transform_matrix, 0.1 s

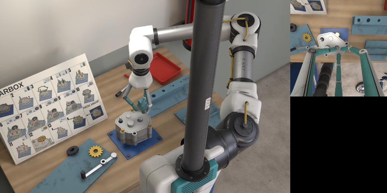R 447 -137 168, 0 0 -100, -45 -89 0, 16, tips 0 -15 199, 12 7 199, -12 7 199. Base. Camera -408 406 1342, 56 -37 -74, -54 -84 1
matrix: 0.891 -0.454 0.000 0.447 -0.454 -0.891 -0.001 -0.137 0.001 0.000 -1.000 0.168; gripper: 0.016; thumb: 0.000 -0.015 0.199; index: 0.012 0.007 0.199; middle: -0.012 0.007 0.199
base: 0.000 0.000 0.000

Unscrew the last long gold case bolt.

matrix: 0.383 -0.924 -0.001 0.434 -0.924 -0.383 0.000 -0.139 -0.001 0.001 -1.000 0.168; gripper: 0.015; middle: -0.013 0.007 0.199
